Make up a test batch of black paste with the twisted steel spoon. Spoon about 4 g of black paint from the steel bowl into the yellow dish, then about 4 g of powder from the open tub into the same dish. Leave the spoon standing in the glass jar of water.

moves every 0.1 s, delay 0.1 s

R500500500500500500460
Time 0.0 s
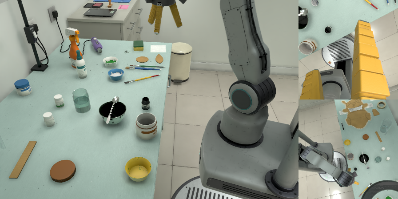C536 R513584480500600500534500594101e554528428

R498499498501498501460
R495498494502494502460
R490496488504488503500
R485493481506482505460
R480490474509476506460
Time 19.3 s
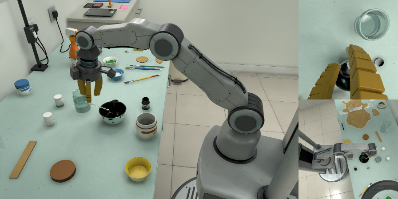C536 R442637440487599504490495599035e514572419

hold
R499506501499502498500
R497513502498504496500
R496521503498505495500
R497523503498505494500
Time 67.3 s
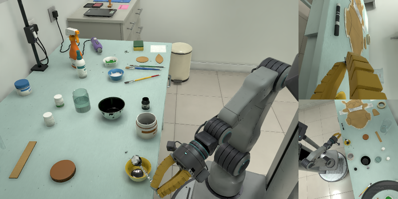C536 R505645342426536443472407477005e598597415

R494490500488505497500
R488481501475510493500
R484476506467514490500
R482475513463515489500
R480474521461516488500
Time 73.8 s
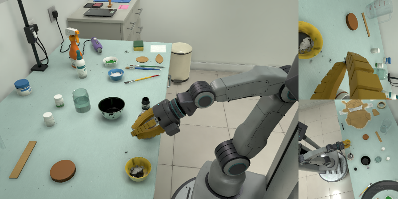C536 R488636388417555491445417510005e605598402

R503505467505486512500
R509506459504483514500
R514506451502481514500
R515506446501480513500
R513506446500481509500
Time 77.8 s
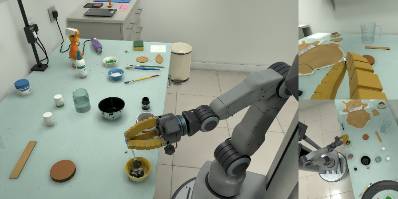C536 R485624368405507469469484594005e602597406

hold
hold
hold
hold
hold
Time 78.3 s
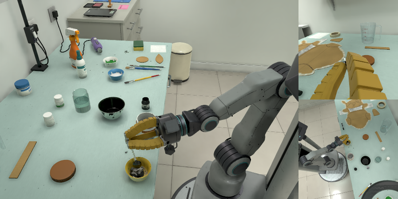C536 R485624368405507469469484594005e602597406

hold
hold
hold
hold
hold
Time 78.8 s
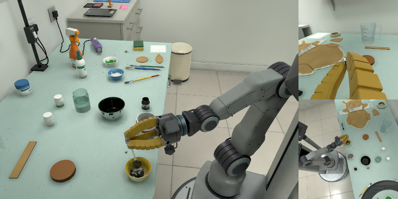C536 R485624368405507469469484594005e602597406

R494481507503502501500
R487462513507504501500
R482459518508506501500
R478466525506507502500
R469479537504511501500
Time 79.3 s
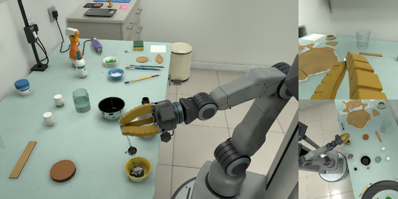C536 R480611372404508474473476593005e602597405

R461491548502514500500
R457498555501515500500
R457500558501515500500
R457500559501514500500
R457500559501513500500
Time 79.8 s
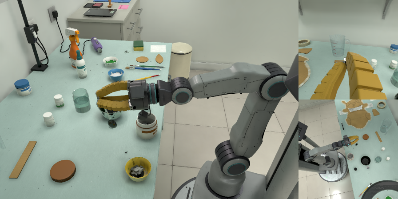C536 R460605396400509498495471596005e587594399

R458500559501512500500
R459500559501511500500
R459500558501510500500
R459500557501509500500
R459500557501509499500
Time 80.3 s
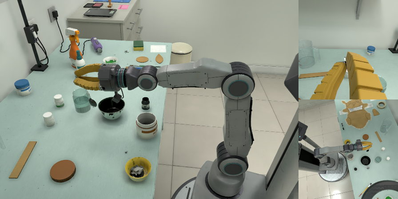C536 R437605425402510519515469594005e562595402

R460501556501508499500
R464508548500506497500
R469518538500504493500
R476532523500502488500
R484544510499500485500
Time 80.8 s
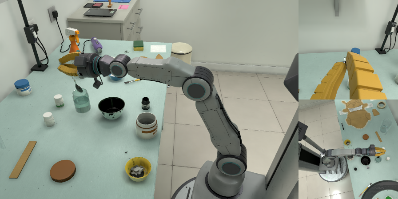C536 R417608451406516530524466591005e537605412

R494543504498500488500
R501537503498500493500
R504529504498501498500
R505522505497502500500
R505513506495503501500
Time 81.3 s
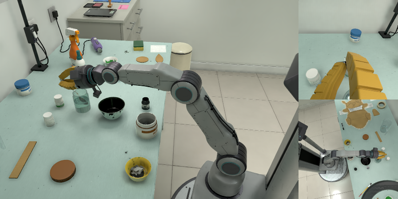C536 R414629454410533530519465592005e531609415

R504507505495503502500
R503503503
R501501502
hold
hold
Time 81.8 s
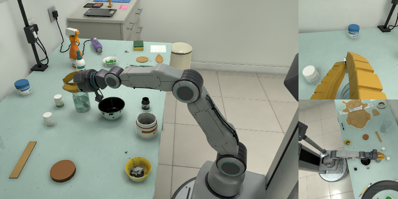C536 R415633456411533532522471593005e532608415

hold
hold
R501500500
hold
R501499500
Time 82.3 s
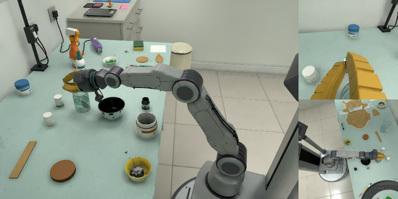C536 R415633456411533532522471593005e532608415

hold
hold
hold
hold
hold
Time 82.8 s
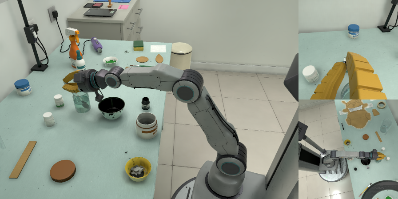C536 R415633456411533532522471593005e532608415

hold
hold
hold
hold
hold
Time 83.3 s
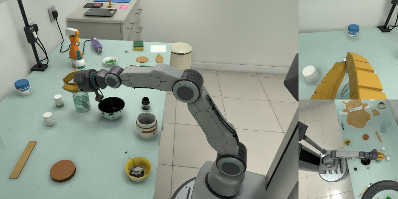C536 R415633456411533532522471593005e532608415

R500500500500500500523
hold
hold
hold
hold
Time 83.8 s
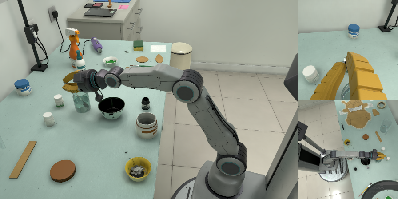C536 R415633456411533531522471593011e532608415

hold
hold
R503499500
R507497498
R514494496
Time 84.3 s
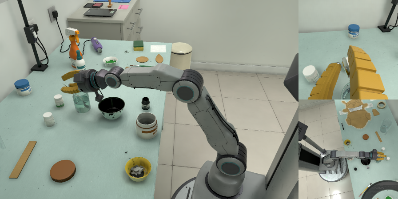C536 R416633456411533531522471593031e533608415

R520492494
R521485494
R518479494
R513472496
R509467497
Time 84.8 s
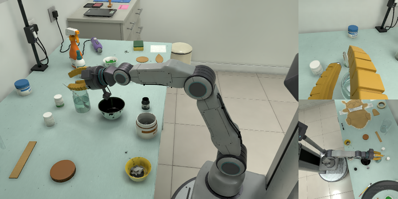C536 R425626453411532532522471593031e542602411

R506471499
R503479500
R501489500
hold
hold
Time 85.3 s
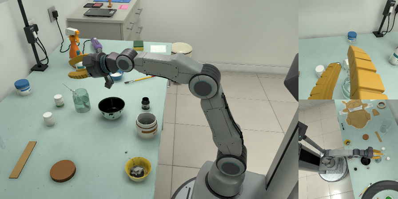C536 R428613452411533532522471593031e544601411

R500500501
hold
hold
hold
hold
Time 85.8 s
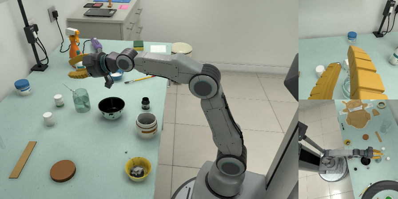C536 R428613452411533532522471593031e544601411

hold
hold
hold
hold
hold
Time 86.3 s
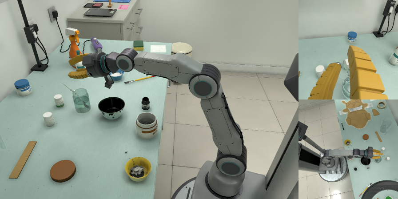C536 R428613452411533532522471593031e544601411

hold
hold
hold
hold
hold
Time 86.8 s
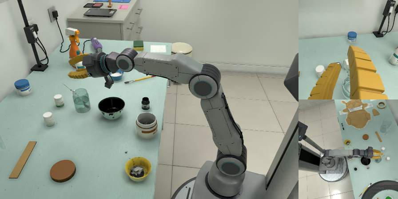C536 R428613452411533532522471593031e544601411

done
